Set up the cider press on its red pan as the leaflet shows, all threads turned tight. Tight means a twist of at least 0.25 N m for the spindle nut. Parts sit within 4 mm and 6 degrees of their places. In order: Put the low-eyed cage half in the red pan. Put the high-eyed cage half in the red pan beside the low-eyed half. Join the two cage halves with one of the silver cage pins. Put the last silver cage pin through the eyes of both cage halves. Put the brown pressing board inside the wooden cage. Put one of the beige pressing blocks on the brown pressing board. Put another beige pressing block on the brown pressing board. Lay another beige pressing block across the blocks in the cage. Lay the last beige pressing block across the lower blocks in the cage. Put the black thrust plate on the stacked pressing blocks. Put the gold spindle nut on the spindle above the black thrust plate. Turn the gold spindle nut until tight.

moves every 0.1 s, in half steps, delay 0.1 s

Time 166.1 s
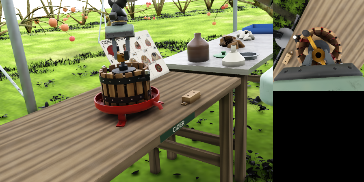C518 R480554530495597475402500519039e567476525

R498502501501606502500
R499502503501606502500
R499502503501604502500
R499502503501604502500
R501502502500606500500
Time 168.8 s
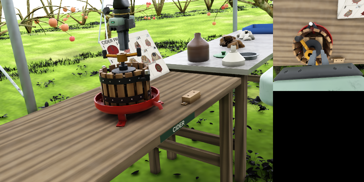C518 R483547540497600502560500580002e566464503

R504504505
R505514496
R511526494
R521528487
R531522473
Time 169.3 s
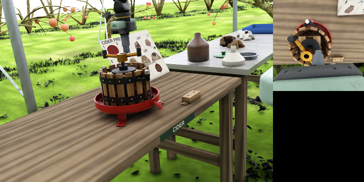C518 R486551540500600500560500580000e565466505

R530512444
R520504420
R492500418
R460500431
R430504460
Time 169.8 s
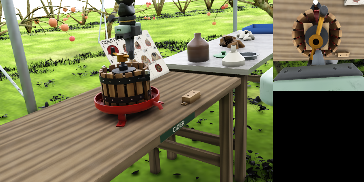C518 R487553521500600500560500580000e567461495

R414504489
R420502525
R440502554
R471502577
R503502585
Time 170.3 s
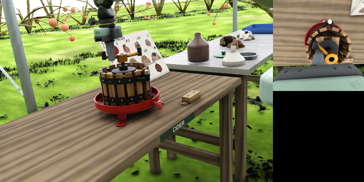C518 R470554527501600500559500580000e555478499

R540500575
R565500554
R580498518
R581500483
R565500449
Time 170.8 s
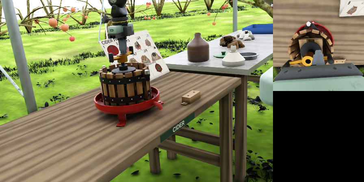C518 R484554540500600500560500580000e562471506

R540500425
R504502417
R470502424
R435504446
R413502472
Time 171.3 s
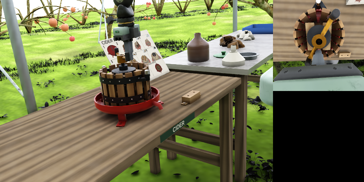C518 R487554522500600501560499580000e567460497

R415502510
R434502541
R462502570
R491502585
R525500580
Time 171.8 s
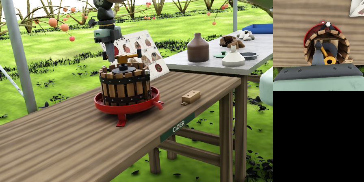C518 R470555530501600500560499580000e555480501

R553502563
R575500530
R585500497e552412480
R575500460
R552500434
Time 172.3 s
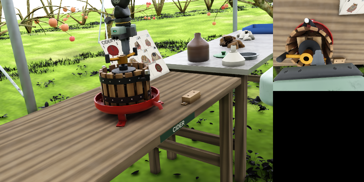C518 R487555539500600500560500580000e563468505

R516500421
R483502419
R446502434
R422502456
R416502494
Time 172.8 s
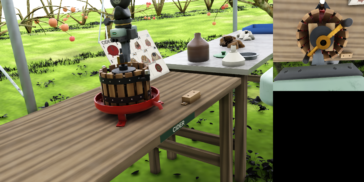C518 R483555520500600500559500580000e565462495

R427502533
R450502565
R476504586
R511502585
R539502567
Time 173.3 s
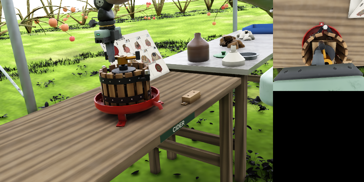C518 R470556534500600500560500580000e554482503

R553500544
R552500523
R532500508
hold
hold
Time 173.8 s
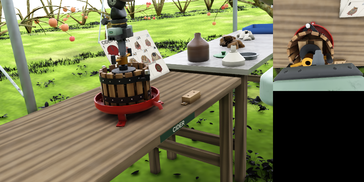C518 R481556542500600500560500580000e561473507

hold
R521498493
R541500484
R551500464
R548500442
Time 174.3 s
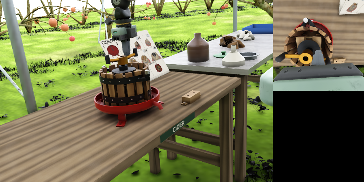C518 R486556540500600500560500580000e563468506

R523500423
R491500417
R456502430
R431502451
R418502487
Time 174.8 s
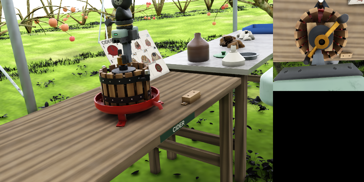C518 R485556521500600501560499580000e566462496

R422502520
R441502556
R465502577
R498502583
R531502574
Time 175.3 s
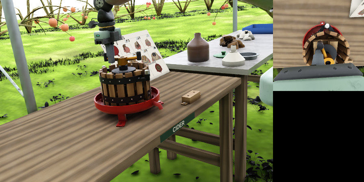C518 R469557532501600500560500580000e554482502

R564500552
R587500526
R585498489
R566500457
R537502428
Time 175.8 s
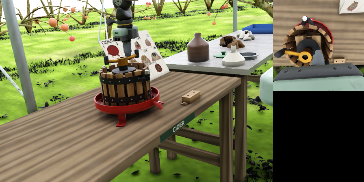C518 R488557539499600500560500580000e564467506

R509500415
R475502420
R446502438
R425502470
R417502503
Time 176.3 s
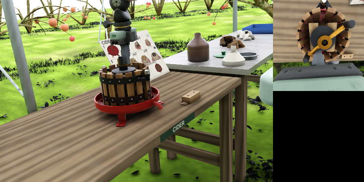C518 R483557520500600501560499580000e565463496

R428502537
R446502560
R474502566
R496502558
R507498540
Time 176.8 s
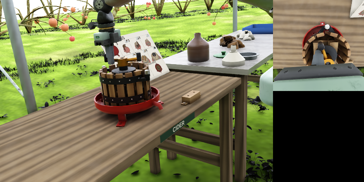C518 R469558532501600500560500580000e553483503

R511500526
R512500517
R511500515
R510500511
R509500509
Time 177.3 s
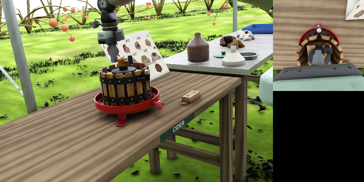C518 R472558538500600500559500580000e555483506

R507500508
hold
hold
R495498497
R491494491
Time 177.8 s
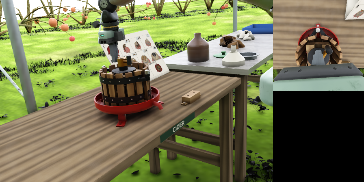C518 R472558538500600500559500580000e555482507

R491474491
R496452493
R503432495
R511418494500500500540
R526408489500500500540
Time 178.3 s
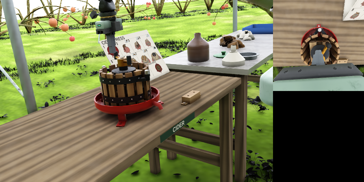C518 R471546536500600500560500580000e556480506

R540404487500500500540
R544410485500500500540
R536426488500500500540
R525448492499500498537
R517468494
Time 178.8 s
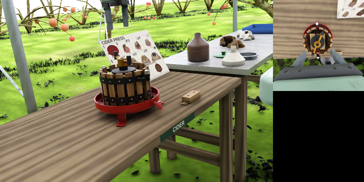C518 R481521533500600500560500580110e567463502

R508484497
hold
hold
hold
hold
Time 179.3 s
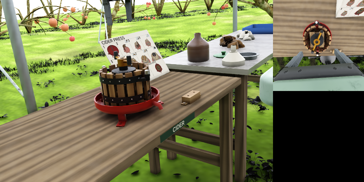C518 R482519532500600500560500580110e567462501

hold
hold
hold
hold
hold
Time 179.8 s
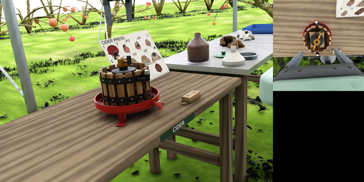C518 R482519532500600500560500580110e567462501

hold
hold
hold
hold
hold
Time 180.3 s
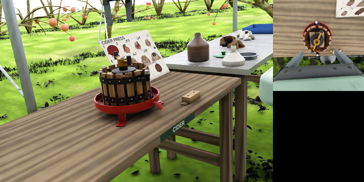C518 R482519532500600500560500580110e567462501

done
